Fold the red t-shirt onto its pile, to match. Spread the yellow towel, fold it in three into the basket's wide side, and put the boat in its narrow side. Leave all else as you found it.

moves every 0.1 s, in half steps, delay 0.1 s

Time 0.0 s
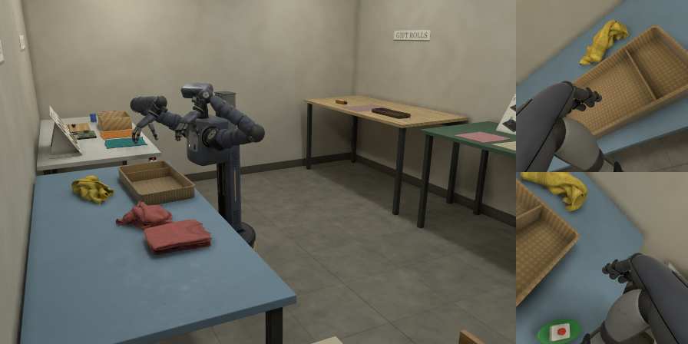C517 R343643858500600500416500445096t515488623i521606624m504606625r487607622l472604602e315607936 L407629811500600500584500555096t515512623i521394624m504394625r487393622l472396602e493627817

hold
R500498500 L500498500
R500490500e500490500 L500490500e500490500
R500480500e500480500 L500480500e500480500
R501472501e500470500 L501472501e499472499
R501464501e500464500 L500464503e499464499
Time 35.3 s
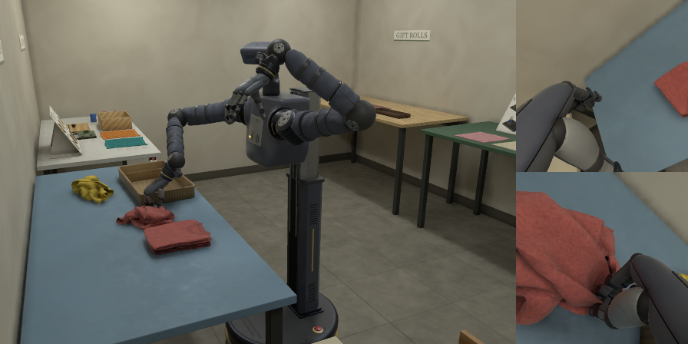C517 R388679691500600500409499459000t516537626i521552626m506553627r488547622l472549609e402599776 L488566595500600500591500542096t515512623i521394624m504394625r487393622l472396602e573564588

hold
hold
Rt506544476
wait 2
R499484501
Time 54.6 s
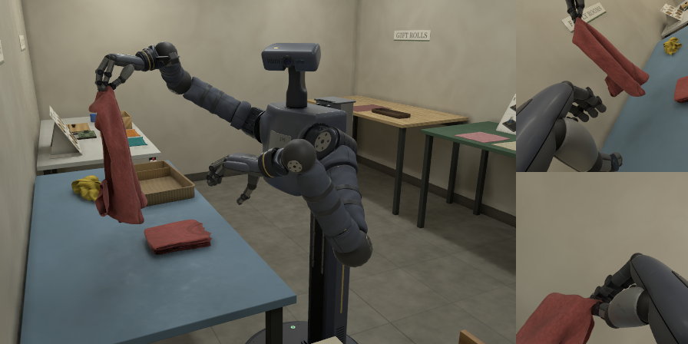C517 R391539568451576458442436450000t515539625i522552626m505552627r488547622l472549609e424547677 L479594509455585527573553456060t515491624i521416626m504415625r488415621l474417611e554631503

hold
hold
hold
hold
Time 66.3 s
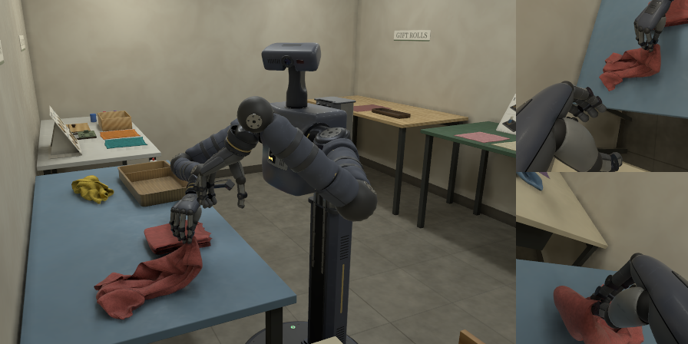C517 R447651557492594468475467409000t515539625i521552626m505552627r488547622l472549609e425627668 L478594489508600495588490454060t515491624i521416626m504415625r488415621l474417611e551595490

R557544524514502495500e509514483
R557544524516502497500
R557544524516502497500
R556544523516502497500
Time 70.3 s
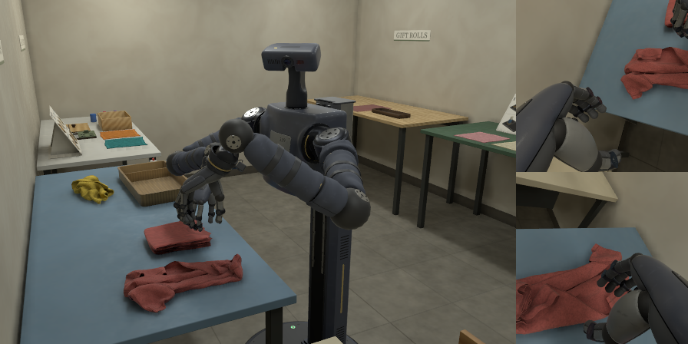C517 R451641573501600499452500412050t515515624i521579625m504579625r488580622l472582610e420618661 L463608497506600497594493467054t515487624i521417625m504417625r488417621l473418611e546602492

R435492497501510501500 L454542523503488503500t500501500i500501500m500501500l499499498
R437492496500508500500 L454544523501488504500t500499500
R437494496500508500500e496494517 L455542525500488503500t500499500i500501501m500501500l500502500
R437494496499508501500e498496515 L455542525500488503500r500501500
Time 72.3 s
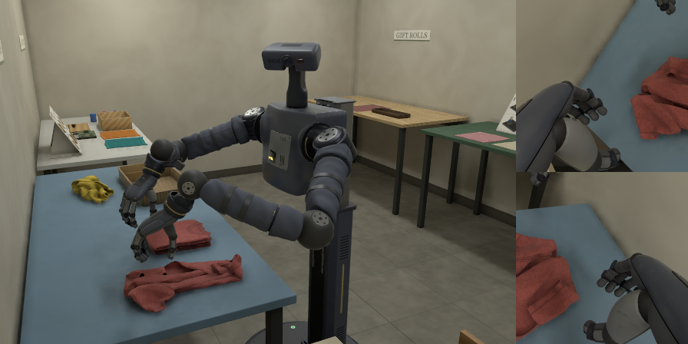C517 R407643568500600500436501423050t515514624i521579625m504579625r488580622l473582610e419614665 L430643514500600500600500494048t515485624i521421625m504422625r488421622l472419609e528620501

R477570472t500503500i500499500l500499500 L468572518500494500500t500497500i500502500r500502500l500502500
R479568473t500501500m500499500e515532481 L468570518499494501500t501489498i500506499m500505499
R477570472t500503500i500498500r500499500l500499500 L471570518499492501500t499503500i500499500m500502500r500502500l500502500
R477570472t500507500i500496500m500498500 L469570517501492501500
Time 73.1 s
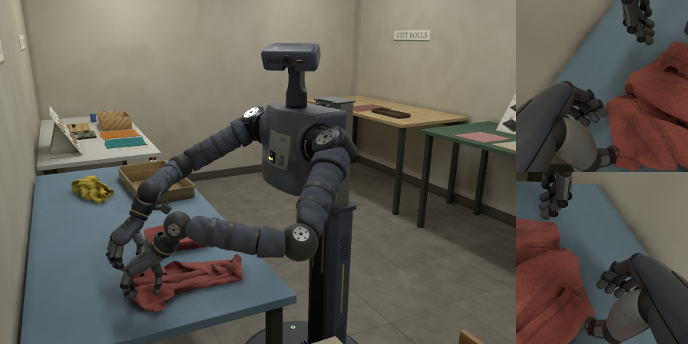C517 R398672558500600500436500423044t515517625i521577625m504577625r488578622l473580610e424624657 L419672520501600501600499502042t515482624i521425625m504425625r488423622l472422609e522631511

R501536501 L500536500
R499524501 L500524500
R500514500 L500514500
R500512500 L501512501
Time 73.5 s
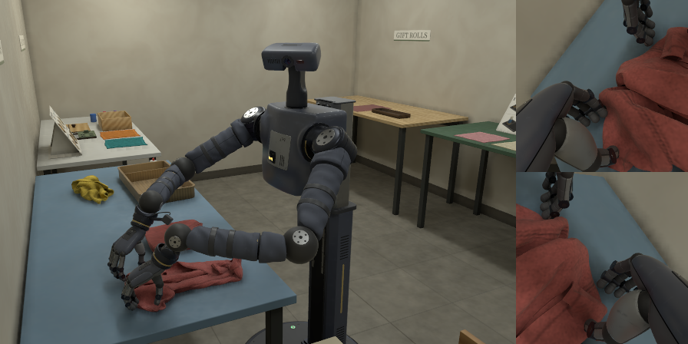C517 R399678558500600500436500423046t515516624i521577625m504577625r488578622l473580610e425626657 L418678520500600500600500502042t515482624i521425625m504425625r488423622l472422609e522633512

R500510500 L501510501
hold
hold
L500500500
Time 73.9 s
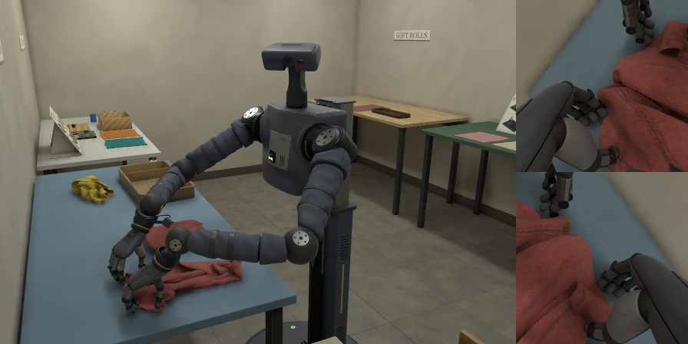C517 R399680558500600500436500423046t515516624i521577625m504577625r488578622l473581610e426627657 L419680520500600500600500502042t515482624i521425625m504425625r488423622l472422609e522634513

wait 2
Ri500499500m500499500r500499500l500501500 Lt500499500m500501500l500501500
Rt500505500i500495500m500495500r500495500l500497500 Lt500495500i500504500m500505500r499505500l500506500
hold
Ri500495500m500495500r500495500 Lt500495500m500505500r500505500l500505500
Rt500504500i500495500m500495500r500494500l500497500 Lt500496500i500504500m500505500r500505500l500505500
Ri500495500m500495500r500494500l500497500 Lt500496500i500504500m500505500r500505500l500505500
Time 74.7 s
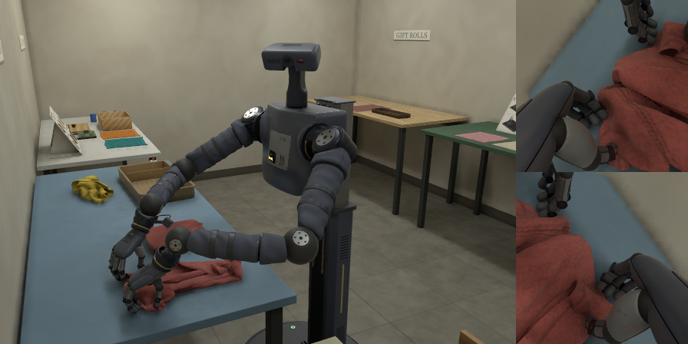C517 R399680558500600500436500423036t515520624i521571625m504571625r488572622l473577610e426627657 L419680520500600500600500502031t515476624i521429625m504431625r487429622l472429609e522634512

Rt500504500i500495500m500495500r500494500l500496500 Lt500496500m500505500r500505500l500505500
Rt500504500i500495500m500495500r500494500l500496500 Lt500496500i500504500m500505500r500505500l500505500
Rt500504500i500495500m500495500r500494500l500496500 Lt500495500i500504500m500505500r500505500l500505500
Rt500504500i500495500m500495500r500494500l500496500 Lt500495500m500505500r500505500l500505500
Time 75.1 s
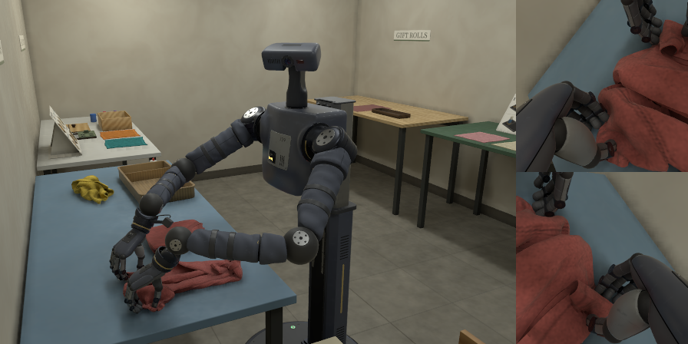C517 R399680558500600500436500423026t515524624i521565625m504564625r488564622l473572610e426627657 L419680520500600500600500502021t515472624i521434625m504437625r487436622l472435609e522634512

Rt500504500i500495500m500495500r500494500l500496500 Lt500495500i500504500m500505500r500505500l500505500
Rt500505500i500495500m500495500r500494500l500495500 Lt500495500i500504500m500505500r500505500l501505500
Rt500505500i500495500m500495500r500494500l500495500 Lt500495500i500504500m500505500r500505500l501505500
Rt500505500i500495500m500495500r500494500l500495500 Lt500495500i500504500m500505500r500505500l500505500
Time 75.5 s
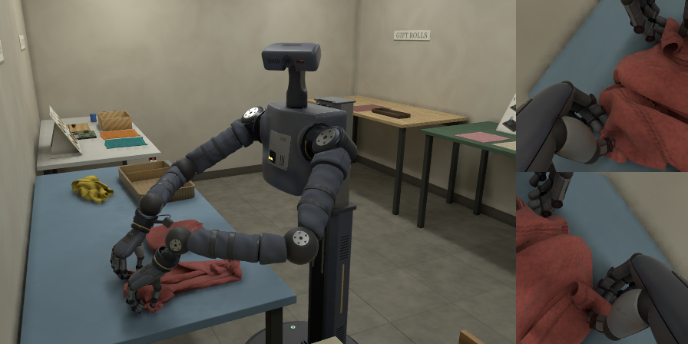C517 R399680558500600500436500423016t515528625i521559626m504558625r488557622l472567610e426627657 L419680520500600500600500502011t515466625i521439625m504443626r487442622l473441609e522634512

Rt500505500i500495500m500495500r500494499l500494500 Lt500495500i500504500m500505500r500505500l500505500
Rt500506500i500494500m500495500r500494499l500494500 Lt500494500i500504500m500506500r500505500l500505500
Rt499506500i500494500m500494500r500494500l500494500 Lt500494500i500505500m500506500r500505500l500505500
Rt499506500i500494500m500494500l500494500 Lt500493499i500505500m500506499r500506500l500505500
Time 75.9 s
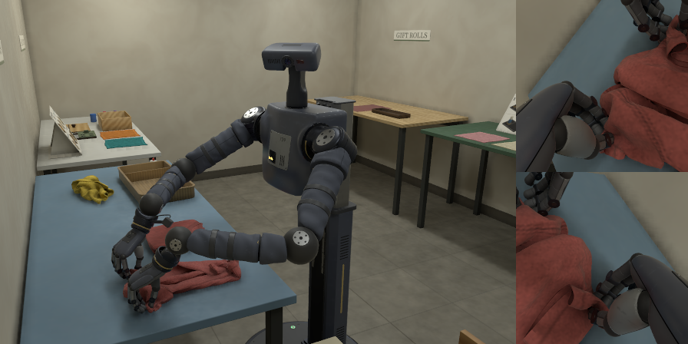C517 R399680558500600500436500423006t516533625i521554626m504553626r488550622l472560610e426627657 L419680521500600500600500502003t515463625i521442626m504448627r487448622l472447609e522634512

R500502500t499507499i500493498m500494499l500494500 Lt500493499i500506500r500505500
Rt500508499m500495499l500494500 Lt500496498i500507499m500504498
Rt501513496i500493497m500495497l500493500 Li500508499
Rt503529489i498486494m501491495 Lt501495498i500508498
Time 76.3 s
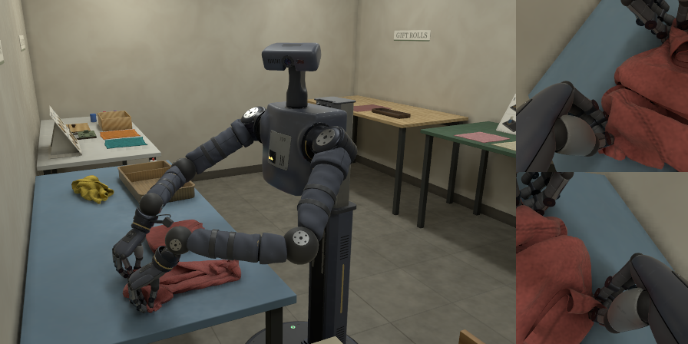C517 R399679558500600500436500423002t515533626i521549625m504550627r488547622l472552610e426627657 L419680520500600500600500502002t514465626i521447626m503449627r487453622l472451609e522634512

Rt505542480i497479490m502487493 Lt501492498i500503499
Rt505544477i495479489m502486492 Lt502477493i499509496m501507497
Ri493481490 Lt505463483i498516492m501511494
Rt506544477i495479489 Lt506456477i497522489m502513493
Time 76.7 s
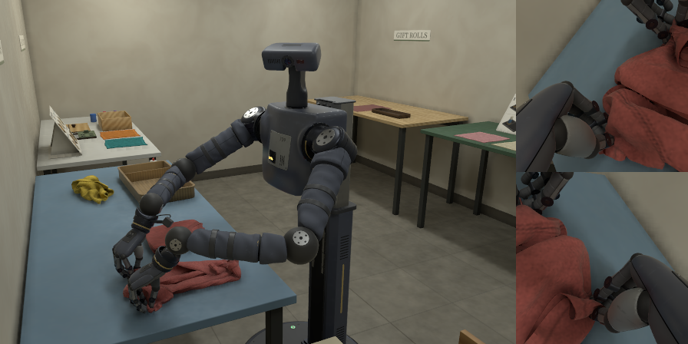C517 R399680558500600500436500423000t514534625i522549625m502550626r488547622l472549610e426627657 L419680520500600500600500502001t514464626i521447626m503449627r487453622l472451609e522634512

Lm502514492
Lt507457477i499523489
hold
hold
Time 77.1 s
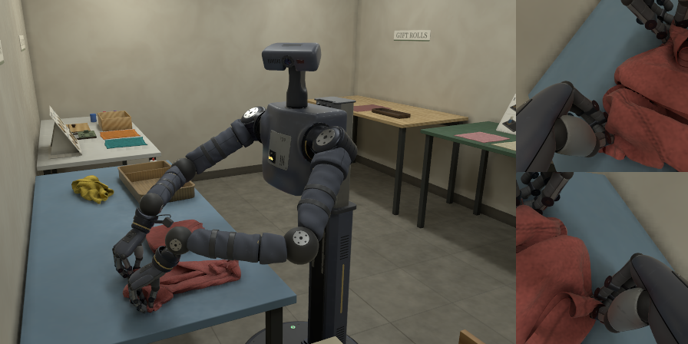C517 R399680558500600500436500423000t514534625i522549625m502550627r488547622l472549610e426627657 L419680520500600500600500502000t516463625i522447626m507448627r487453622l472451609e522634512

R499498501 L500498500m498516492
R500482506 L503480494500506500500
R499462511 L506460486499512501500
R501450516e491488517 L508448482499514501500t506457476e507470475
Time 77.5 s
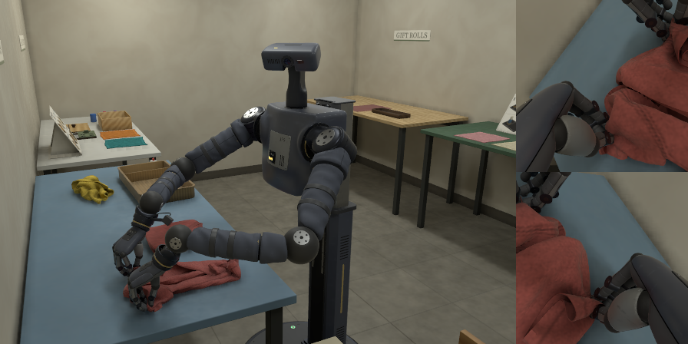C517 R399676559500600500436500423000t514534625i522549625m502550627r488547622l472549610e424625659 L419676519500600500600500498000t515463625i522447626m504448627r487453622l472451609e523632511

R503446516 L511446485500514500500
R506446522 L518444487500512500500
R509444524 L525444486500512500500
R513444529 L528444483500514500500
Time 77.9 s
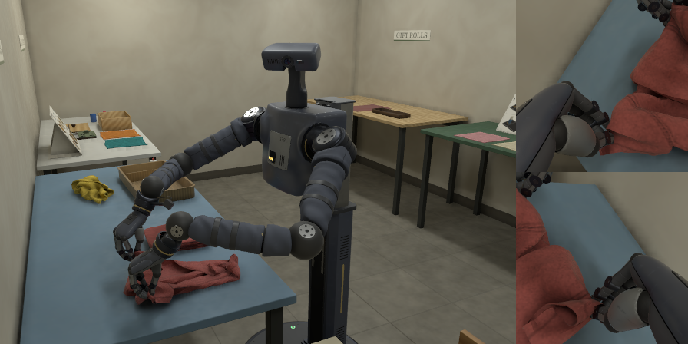C517 R400664564500600500436500424000t514534625i522549625m502550627r488547622l472549610e422622664 L423664516500600500599500488000t515463625i522447626m504448627r487453622l472451609e526626505

R516442529 L529442484500514500500
R514442530 L530442486501512499500
R511444530 L528442486501512499500
R511444530 L526444484500514500500
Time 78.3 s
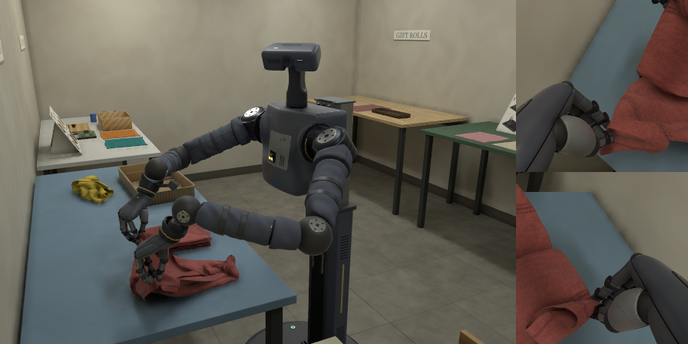C517 R403651571500600500436499423000t514534625i522549625m502550627r488547622l472549610e419617670 L430651512500600500598500478000t515463625i522447626m503448627r487453622l472451609e530620501

R511448527 L526448487500512500500
R508466517 L517468492500508500500
L506490497
hold
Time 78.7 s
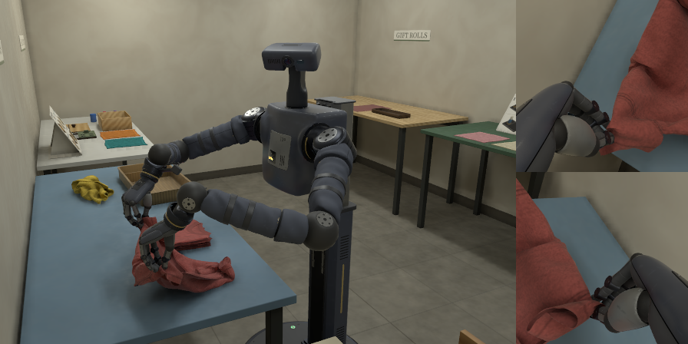C517 R405644575500600500436500423000t514534625i522549625m502550627r488547622l472549610e418613673 L433644511499600500596500472000t515463625i522447626m504448627r487453622l472451609e532617499

hold
hold
hold
hold
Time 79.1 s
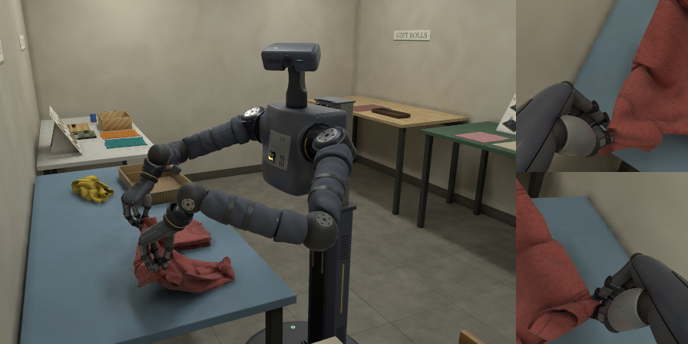C517 R405644575500600500436500423000t514534625i522549625m502550627r488547622l472549610e418613673 L433644510500600500596500472000t515463625i522447626m504448627r487453622l472451609e532617499

hold
hold
hold
hold
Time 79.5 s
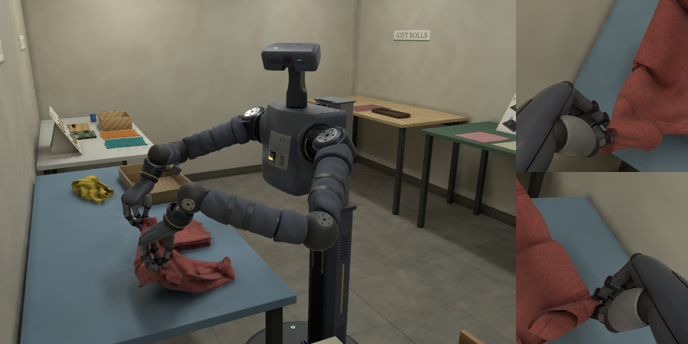C517 R404644574500600500436500423000t514534625i522549625m502550627r488547622l472549610e418613673 L433644510500600500596500472000t515463625i522447626m504448627r487453622l472451609e532617499

hold
hold
hold
hold
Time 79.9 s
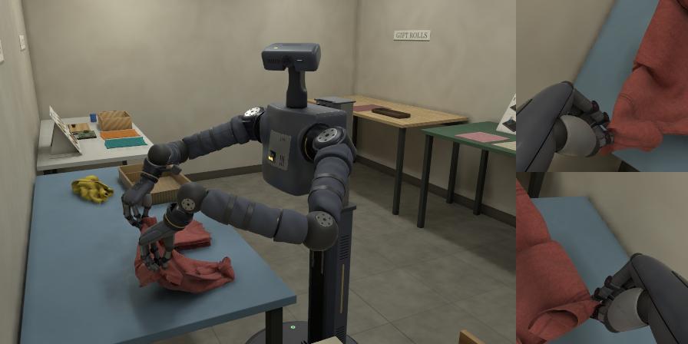C517 R404644574500600500436500423000t514534625i522549625m502550627r488547622l472549610e418613673 L433644510500600500596500472000t515463625i522447626m504448627r487453622l472451609e532617499

R522464512499502501500e498496504 L525464504500502500500
R543430523 L550430511501504501500
R554416530497500503500 L560416513501506504500
R554418530 L559418514503506503500
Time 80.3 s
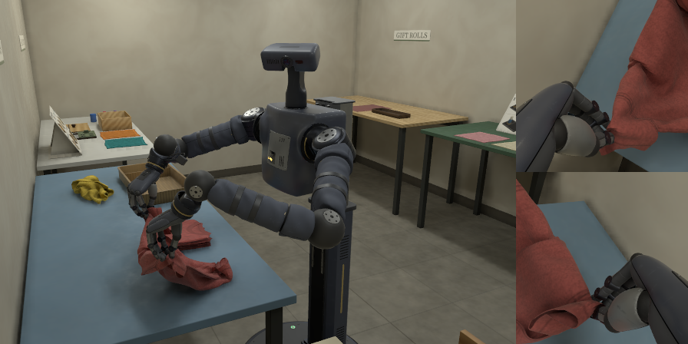C517 R412632578499600498435498424000t514534625i522549625m502550627r488547622l472549610e417610674 L441632512498600500595502470000t515463625i522447626m504448627r487453622l472451609e538614496

R550420528499500501500 L557420513501506501500
R548420526499500501500 L555420513501508501500
R550418528499500501500 L556420514501508501500
R552420528499500501500 L559420514501506501500e527462489
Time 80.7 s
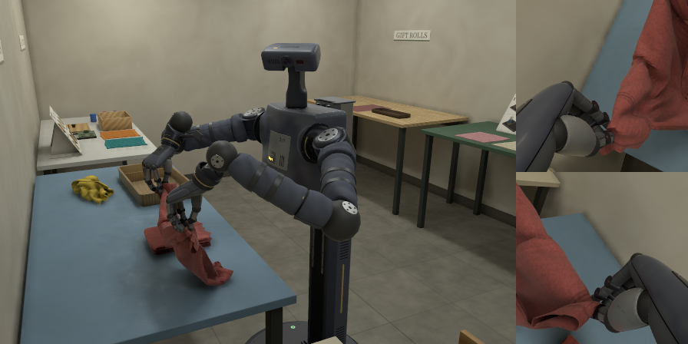C517 R423614585497600496435495424000t514534625i522549625m502551627r488547622l472549610e415601674 L454615515496600501593504465000t515463625i522447626m504449627r487453622l472451609e545607493

R552424528499500501500e492448491 L556426517501504501500e529464490
R550426525499500501500e491424502 L553432520501502501500
R547430525e495408510 L550436519501500501500e513486496
R547430525499500501500e501406513 L550436519501500501500e517474495
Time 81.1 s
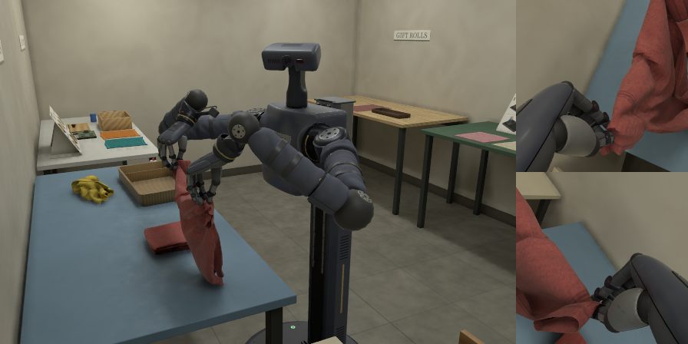C517 R434598590495600495435493424000t514535625i522549625m502551627r488547622l472549610e414586674 L466599519494600501593506463000t515463625i522447626m503449627r487453622l472451609e550601491

R550430525e508408512 L549438521504500502500e526466496
R550428525e511412512 L551436521
R550428525497500500500e519412515 L551436521501500501500
R548430524e526410520 L550436519
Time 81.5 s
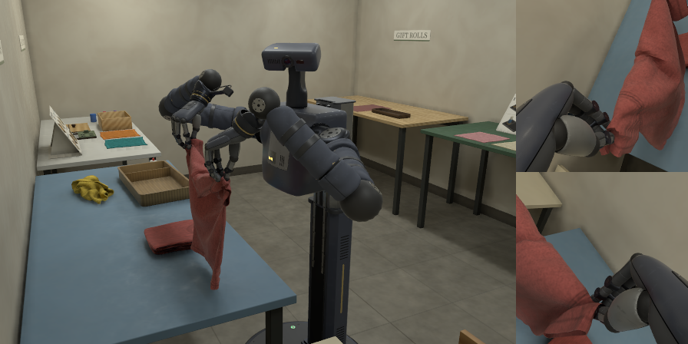C517 R445583596494600493435491424000t514535625i522549625m502551627r488547622l472549610e416566677 L477585524492600503593508464000t515463625i522447626m503448627r487453622l472451609e555594490

R548430524499498501500e529416517 L549436521501500501500
R546434523499498501500e525436504 L547440519
R529460514e513468499 L529464511501500501500
R508486503 L508490503
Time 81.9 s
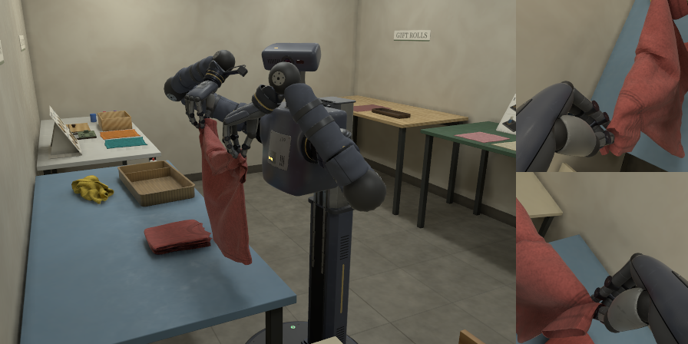C517 R454570600493599492436490424000t514535625i522549625m502551627r488547622l472549610e421552679 L486573527491600503593510464000t515462625i522447626m503448627r487453622l472451609e556588490

hold
hold
hold
hold
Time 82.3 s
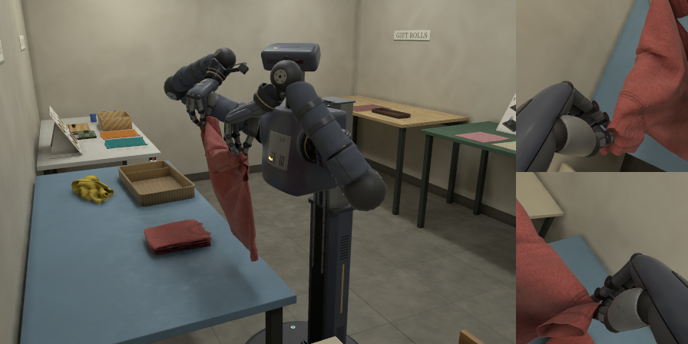C517 R453570600494600492436490424000t514535625i522549625m502551627r488547622l472549610e421552679 L486574527491600504593510464000t515462625i522447626m503448627r487453622l472451609e556588490

L501498501
R501500501 L501498501
hold
hold
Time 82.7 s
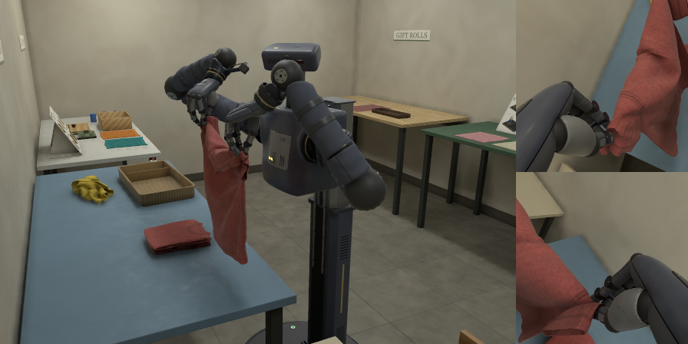C517 R454570600494600492436490424000t514535625i522549625m502551627r488547622l472549610e421552679 L486573527491600504593510464000t515462625i522447626m503448627r487453622l472451609e556588490

hold
hold
hold
hold
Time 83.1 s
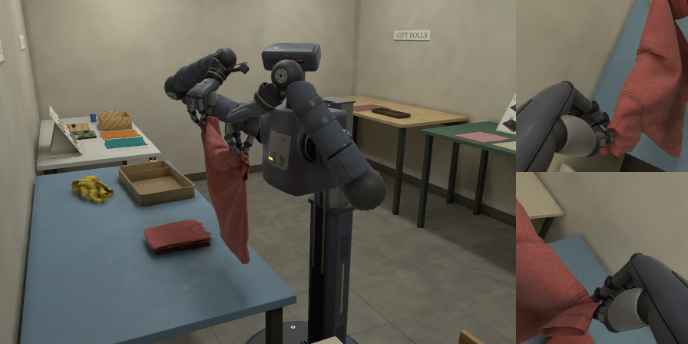C517 R454570600494599492436490424000t514535625i522549625m502551627r488547622l472549610e421552679 L486573527491600504593510464000t515462625i522447626m503448627r487453622l472451609e556588490

hold
hold
hold
hold
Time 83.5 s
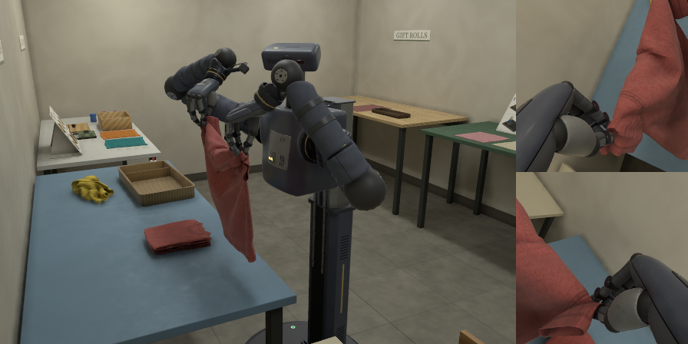C517 R454570600494599492436490424000t514535625i522549625m502551627r488547622l472549610e421552679 L486573527491600504593510464000t515462625i522447626m503448627r487453622l472451609e556588490

hold
hold
hold
hold
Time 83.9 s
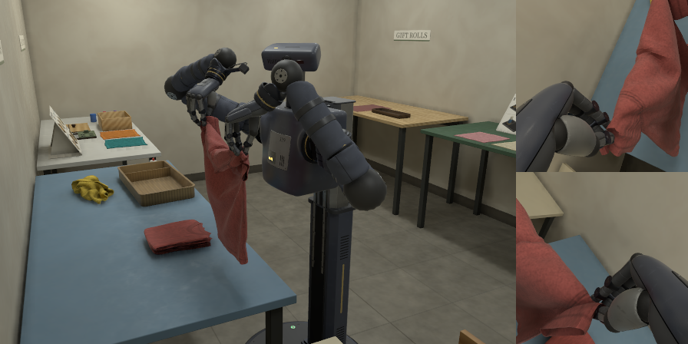C517 R454570600494600492436490424000t514535625i522549625m502551627r488547622l472549610e421552679 L486573527491600504593510464000t515462625i522447626m503448627r487453622l472451609e556588490

hold
hold
hold
hold
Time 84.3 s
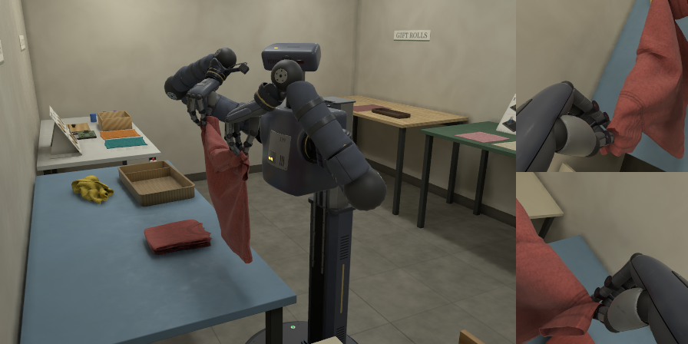C517 R454570600494600492436490424000t514535625i522549625m502551627r488547622l472549610e421552679 L486573527491600504593510464000t515462625i522447626m503448627r487453622l472451609e556588490

hold
hold
hold
hold
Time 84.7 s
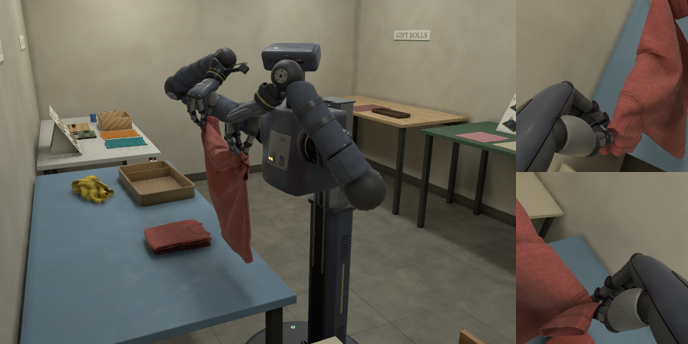C517 R454570600494600492436490424000t514535625i522549625m502551627r488547622l472549610e421552679 L486573527491600504593510464000t515462625i522447626m503448627r487453622l472451609e556588490

hold
hold
hold
hold
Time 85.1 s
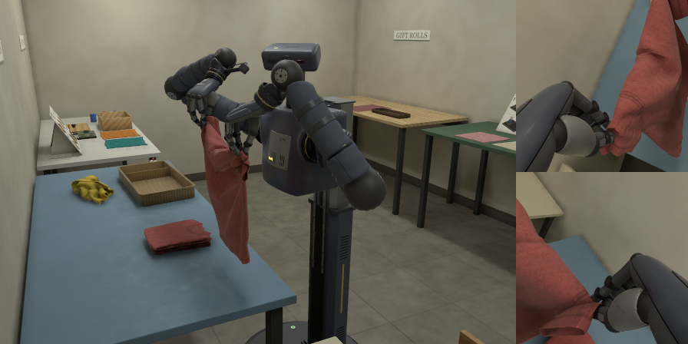C517 R454570600494600492436490424000t514535625i522549625m502551627r488547622l472549610e421552679 L486573527491600504593510464000t515462625i522447626m503448627r487453622l472451609e556588490

hold
hold
hold
hold
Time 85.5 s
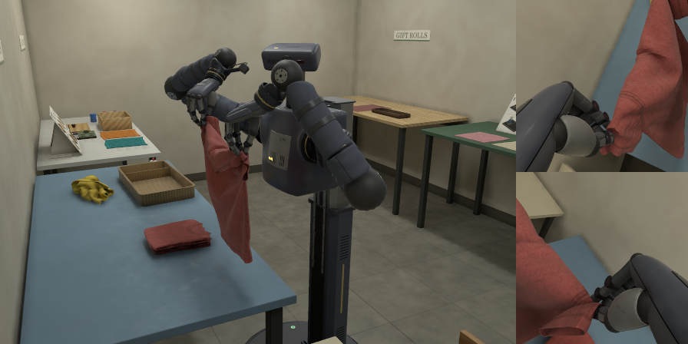C517 R454570600494600492436490424000t514535625i522549625m502551627r488547622l472549610e421552679 L486573527491600504593510464000t515462625i522447626m503448627r487453622l472451609e556588490

R494532497 L503528492
R489566494 L506558486500502500500
R488580492 L508570482
R485576492 L505568482
